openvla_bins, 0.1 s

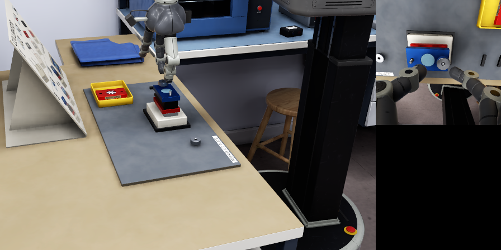R -59 -144 1281, -3 88 47, -32 -45 83, 36, tips 0 -31 176, 30 118 163, 0 28 178, -30 122 159. Camera 1458, 3 -88 -47

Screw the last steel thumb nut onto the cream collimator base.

132 131 121 129 98 113 62 128 128 128 128 128 128 128 128 128 128 128 128
